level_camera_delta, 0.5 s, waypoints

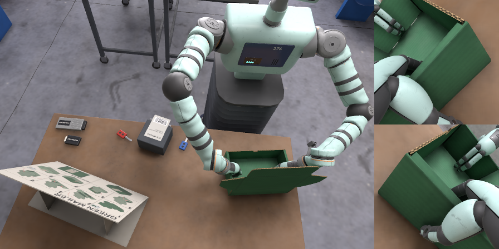R 215 994 366, -4 100 0, 100 4 5, 23, tips 13 26 104, 18 62 105, 3 62 106. L 453 1001 376, 16 99 1, 99 -16 4, 65, tips 13 0 105, 18 -78 105, 3 -79 105. Base. Camera 1023, 4 86 52, 100 -4 0

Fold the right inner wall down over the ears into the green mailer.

R499501500500500499477t505538478i499473490m501484494 L501504499500500499501t500500499i500500500m499500501 B500500500
